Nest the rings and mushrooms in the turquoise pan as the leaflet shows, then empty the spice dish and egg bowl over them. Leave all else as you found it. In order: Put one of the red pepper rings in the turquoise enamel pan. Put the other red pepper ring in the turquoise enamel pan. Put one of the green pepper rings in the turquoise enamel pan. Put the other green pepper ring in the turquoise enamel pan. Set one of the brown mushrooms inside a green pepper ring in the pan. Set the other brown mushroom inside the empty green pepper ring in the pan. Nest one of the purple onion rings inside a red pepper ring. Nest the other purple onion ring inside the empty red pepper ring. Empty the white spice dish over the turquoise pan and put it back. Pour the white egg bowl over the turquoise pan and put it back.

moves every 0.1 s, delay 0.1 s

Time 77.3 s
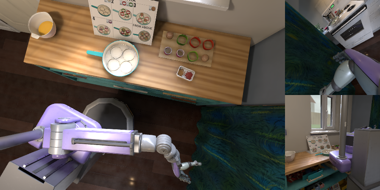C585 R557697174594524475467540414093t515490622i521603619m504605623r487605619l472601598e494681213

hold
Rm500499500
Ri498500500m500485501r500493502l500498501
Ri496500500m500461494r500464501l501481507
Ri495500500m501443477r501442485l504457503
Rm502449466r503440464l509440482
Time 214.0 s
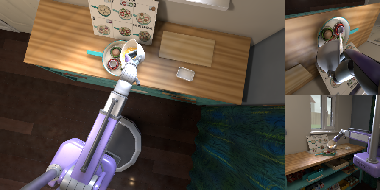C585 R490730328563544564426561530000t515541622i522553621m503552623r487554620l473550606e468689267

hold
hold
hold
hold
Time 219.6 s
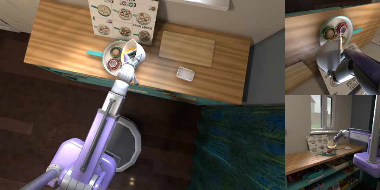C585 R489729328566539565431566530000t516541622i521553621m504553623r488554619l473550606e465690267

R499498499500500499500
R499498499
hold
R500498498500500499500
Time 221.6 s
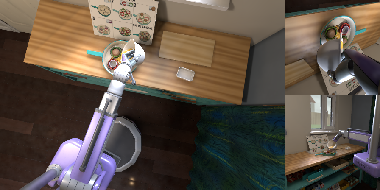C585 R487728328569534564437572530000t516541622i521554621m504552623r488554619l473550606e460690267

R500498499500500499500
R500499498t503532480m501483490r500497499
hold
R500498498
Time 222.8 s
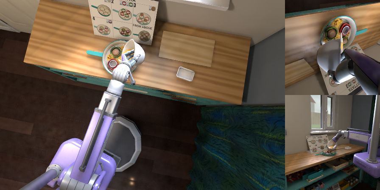C585 R487728328570533564439573530000t516541621i521554621m505553623r486554619l473550606e460690267

hold
hold
hold
hold
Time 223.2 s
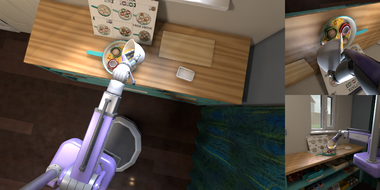C585 R487728328570533564439573530000t516541621i521554621m505553623r486554619l473550606e460690267

hold
hold
R499499499500500499500
hold
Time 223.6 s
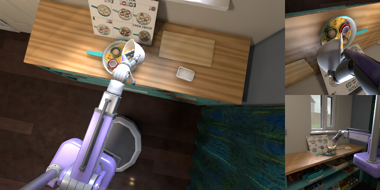C585 R487728328570533563439573530000t516541621i521554621m505553623r487554619l473550606e459690267

R499498499
R499498499501500500500
R499498499501500499500
R498499498
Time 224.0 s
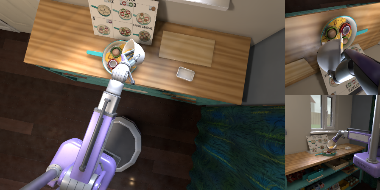C585 R487728328570532564440574530000t516541621i521554621m505553623r486554619l473550606e459690267

R498499498500500499500
hold
R499498499500499499500
R499498499
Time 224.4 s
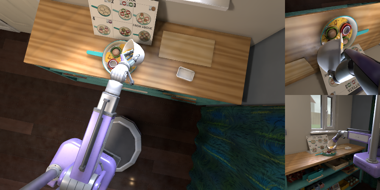C585 R486728328571531563441575530000t516541621i521554621m505553623r487554619l473550606e458691267

R499498499
R499498499
R499499499501500499500
hold
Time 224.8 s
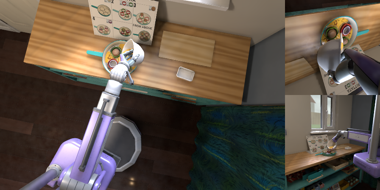C585 R486728328571530564441576529000t516541621i521554621m505553623r487554619l473550606e457691267

R499498498500500499500
hold
hold
R500499499
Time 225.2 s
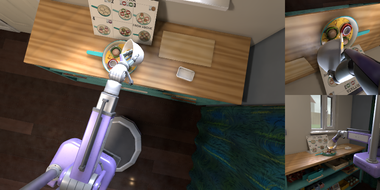C585 R485728328571529564443577529000t516541621i521554621m505553623r487554619l473550606e456691267

R500499499500500499500
hold
R499498499
R499498499501500499500
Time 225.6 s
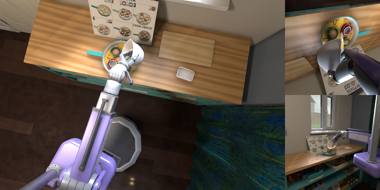C585 R485728329571528564444577529000t516541621i521554621m505553623r487554619l473550606e456691267

hold
hold
R500498498500500500500t502532481m500483490r501497499
R499498498500501499500
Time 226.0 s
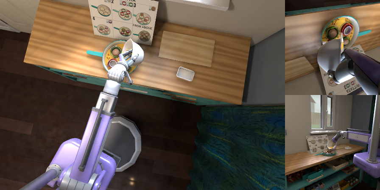C585 R485728329572527564445578529000t516541621i521554621m505553623r487554619l473550606e455691267

hold
R499499499500500499500
hold
hold
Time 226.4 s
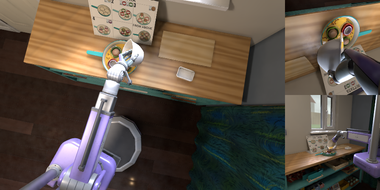C585 R484728329573526564446579529000t516541621i521554621m505553623r487554619l473550606e454691267

R499498499500500500500
R499498499500500499500
hold
R499499498
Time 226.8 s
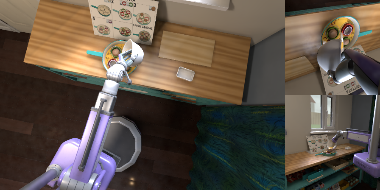C585 R484728329573526564447580529000t516541621i521554621m505553623r487554619l473550606e454691267

R499499498500500499500
hold
R500498499
R500498499501500499500
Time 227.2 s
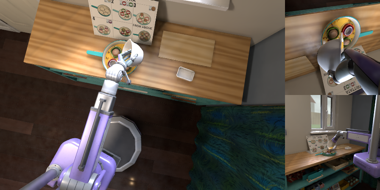C585 R484728329573525564448581529000t516541621i521554621m505553623r487554619l473550606e453692267

hold
R499499498
R499498499500500499500
hold
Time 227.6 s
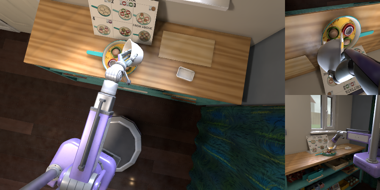C585 R483728329573523564449581529000t516541621i521554621m505553623r487554619l473550606e452692267

R500498499
R499499498
R499499498500500499500
hold
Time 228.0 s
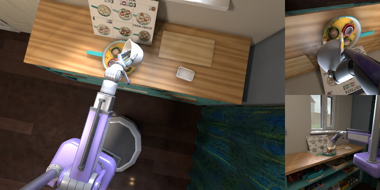C585 R483728329574523564450582529000t516541621i521554621m505553623r487554619l473550606e452692267

R500498499500500499500
R499498499
R499498499500500499500
hold
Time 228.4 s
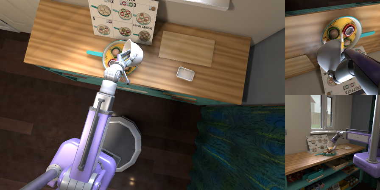C585 R483728329574522564451582528000t516541621i521554621m505553623r487554619l473550606e451692267

R500499499501500499500
R499499499
R499498499500500499500
hold
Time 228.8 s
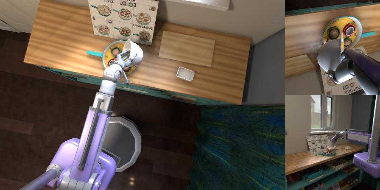C585 R482728329574521564452583529000t516541621i521554621m505553623r487554619l473550606e450693267

R500498498500501499500
R499499498
R499499499500500499500
R500498499
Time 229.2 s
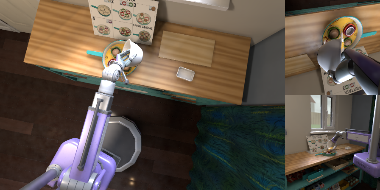C585 R482727329575520563454584529000t516541621i521554621m505552623r487554619l473550606e449693267

R500498499501500499500
hold
R500499498500500500500
hold
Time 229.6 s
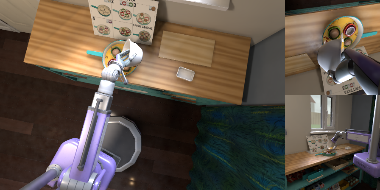C585 R481727329575518563455584529000t516541621i521554621m505552623r487554619l473550606e448693267

hold
hold
hold
hold
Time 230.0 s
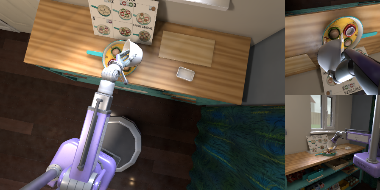C585 R481727329575519563455585528000t516541621i521554621m505552623r487554619l473550606e448693267

hold
R501499499
hold
hold
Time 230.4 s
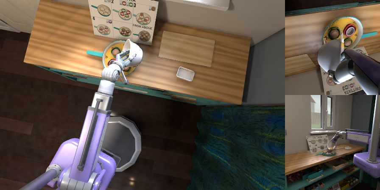C585 R481727329575519563455585528000t516541621i521554621m505552623r487554619l473550606e448693267

hold
hold
hold
hold
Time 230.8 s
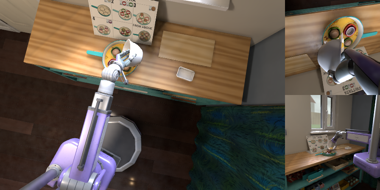C585 R482727329575519563455585528000t516541621i521554621m505552623r487554619l473550606e449693267

hold
Rm500482489
hold
hold
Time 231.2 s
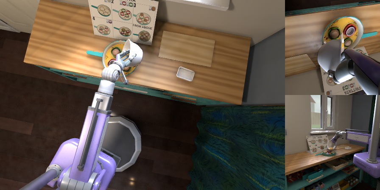C585 R482727329575519563455585528000t516541621i521554621m505552623r487554619l473550606e449693267

hold
hold
hold
hold
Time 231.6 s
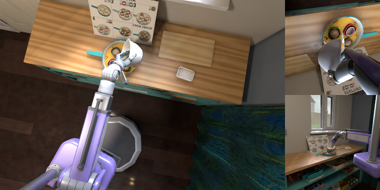C585 R482727329575519563455585528000t516541621i521554621m505552622r487553619l473550606e449693267

R500498499500500499500
R499498499
R499498499501500499500
R499498498501500499500
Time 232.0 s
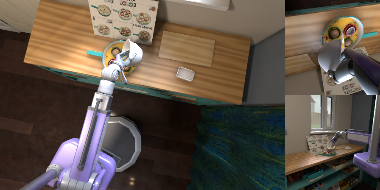C585 R481727329575518563456585528000t516541621i521554621m505552622r487553619l473550606e448693267

R499499498500500499500
R499499499500500499500
R499499499500500499500
R499498499500500499500
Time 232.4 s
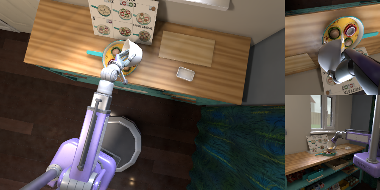C585 R481727329576517563457586529000t516541621i521554621m505552622r487553619l473550606e447693267

R499498499500500499500
R499498499
R499499498500500499500
R499499498
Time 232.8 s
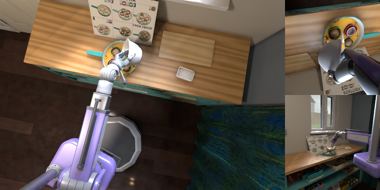C585 R480727329576516563458586528000t516541621i521554621m505552622r487553619l473550606e446693267

R499499499500500499500
hold
R500498499501500499500t502532480i499490496r500499500
R499498498501500498500
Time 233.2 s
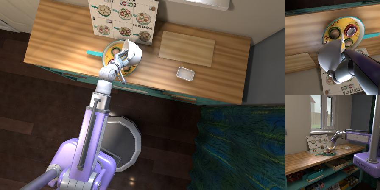C585 R480727329576515563460587528000t516541621i521554621m505552622r487553619l473550606e445693267

hold
R499499499500500499500i500488496
R499499499500500499500
hold
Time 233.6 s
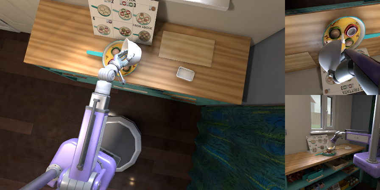C585 R479727329576513563461588529000t516542621i520555621m504552622r487553619l473550606e445694267

R499499499500500499500
hold
R499498499500500498500
R499498499
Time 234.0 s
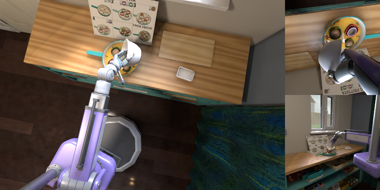C585 R479727329577512563463588528000t516541621i521554621m504552622r487553619l473550606e444694267

R498499499500500498500
R499499498500501498500
R499499498500501498500
R498499499500500498500
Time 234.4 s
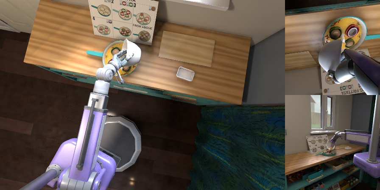C585 R478727329577510563466590528000t516541621i521554621m504552622r487553619l473550606e442695267

R498499499500500497500
R497498499500500497500
R497498499500500497500
R497499499500500497500
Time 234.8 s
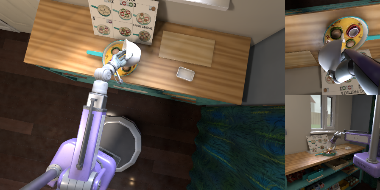C585 R477726329578507562469591528000t516541621i521554621m504552622r487553619l473550606e440696267

R497499499500500497500
R497499499500500496500
R498499498500500496500
R498499498500500497500
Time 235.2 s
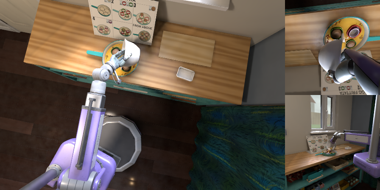C585 R475726329578504562474592527000t516541621i521554621m504552622r487553619l473550606e438697268

R497499499500501497500
R496499499500501497500
R497499499500500496500
R498499499500500496500
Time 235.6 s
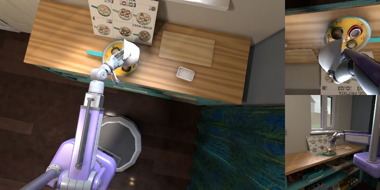C585 R474726329579500562478594527000t516541621i521554621m504552622r487553619l473550606e435698268

R497499499500500497500
R497498499500500497500
R497497499500500496500
R496498499500500496500
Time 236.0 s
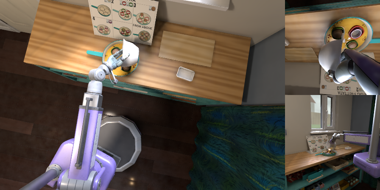C585 R473726329578496562483595527000t516541621i521554621m504552622r487553619l473550606e433699268

R496498499500501496500
R496498499500501495500
R496497499500500495500
R495497499500500495500
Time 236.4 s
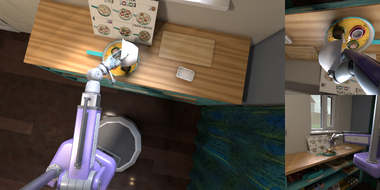C585 R471725329579491561490596527000t516541621i521554621m504552622r487553619l473550606e430700268

R494498499500500494500
R494498499500500493500
R493498499499501493500
R492498499499501492500
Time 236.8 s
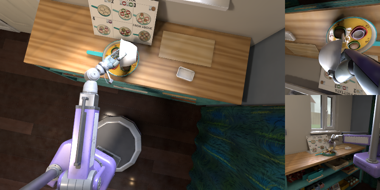C585 R468725329577485562498596526000t516541621i521554621m504552622r487553619l473550606e427702268

R492498499500500491500
R491498499500500490500
R490498499500501490500
R490498499500501490500
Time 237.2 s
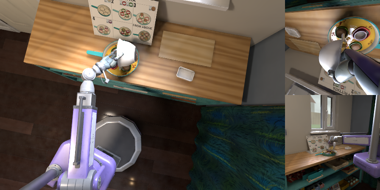C585 R464724329575475561512596525000t516541621i521554621m504552622r487553619l473550606e420707269

R489499499500501489500
R489500499499500489500
R490500500499500490500
R494499500500501494500
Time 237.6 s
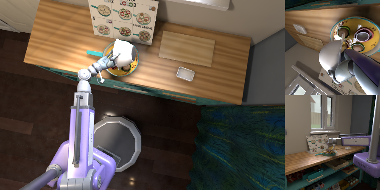C585 R460723329571465561525594525000t516541621i521554621m504552622r487552619l473550606e416711270

R499499499t501532481m501484490r501496498
hold
hold
Rt501532480i499487495r500499500
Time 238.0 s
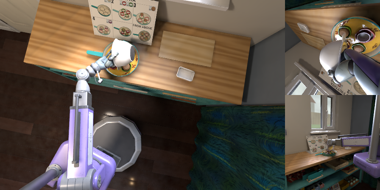C585 R458723329570462560530592524000t516541621i521555621m504551622r488551618l473550606e414713270

hold
hold
hold
hold
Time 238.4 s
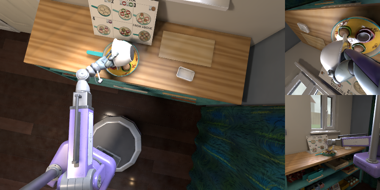C585 R458723329570462560530592524000t516541621i521555621m504551622r488550618l473550606e414713270

hold
hold
hold
hold
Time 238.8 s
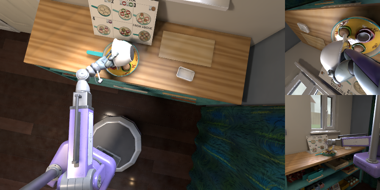C585 R458723329570462560530592524000t516541621i521555621m504551622r488550618l473550606e414713270

hold
hold
hold
hold
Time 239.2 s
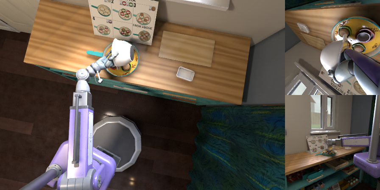C585 R458723329570462560530592524000t516541621i521555621m504551622r488550618l473550606e414713270

R509499499500500506500
R518498499501500514500
R526497498502501520500
R530496498502502524500
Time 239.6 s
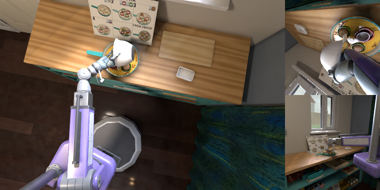C585 R461724329573468560521595524000t516541621i521555621m504551622r488550618l473550606e418709270

R532497498501501526500
R531498498501501526500
R531500498502500526500t500532481i499486495m501485492r500498499
R530501498502500527500
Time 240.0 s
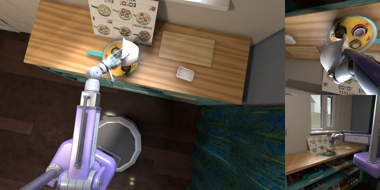C585 R474724329581495558488596526000t516541621i521555621m504551622r488550619l473550606e432698270

R528502497502500527500
R526504497502500527500t500532480i501486494r501499500
R523505497502500526500
R520506498502500526500
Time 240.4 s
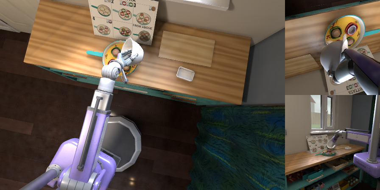C585 R485726328578524558453584528000t516541621i520555621m505551622r487550618l473550606e451690270

R513507501502500527500i499488495m500486491r500497499
R503508504502500526500
R483508510501499523500
R464507515501498518500
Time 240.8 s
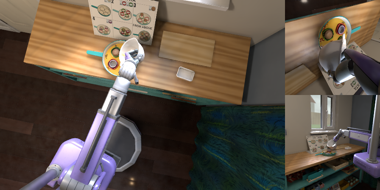C585 R489731329562552559424557530000t516541621i521555621m505552622r487551619l473550606e469688272

R451506519500498513500
R446504519500498508500
R445503519500498506500r501496498
R445503519500498505500
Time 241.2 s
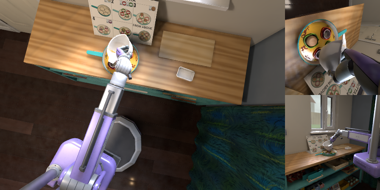C585 R469734337551561560415544528000t516541621i521555621m505552622r487551619l473550606e457690279

R446503519500498505500
R445503519500498505500
R447503519501498505500
R446503519501498505500
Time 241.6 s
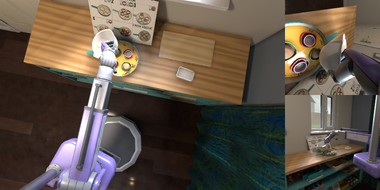C585 R446736346546564561412539526000t516541621i521555621m505552622r488551619l473550606e442691287

R446503519500498505500
R446502519500498505500
R447502519501498505500
R447502518501498505500
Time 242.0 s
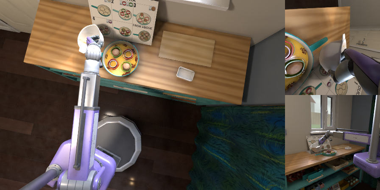C585 R424737354541567562409533524000t516541621i521555621m505552622r488551619l473550606e426693295

R447502518500498505500
R446502519500498505500
R446503519501498506500m500486493
R446503519501497506500
